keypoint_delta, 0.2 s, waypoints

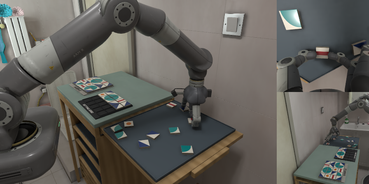R 230 498 783, 0 100 3, 9 -3 100, 32, tips 0 -30 158, 30 120 161, 0 25 160, -30 121 160. Base. Camera 1341, -1 41 91, 100 3 0

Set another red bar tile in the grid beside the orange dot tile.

R498487501502500516499501486t500503499i500496503m500498499r500494505 B500500500
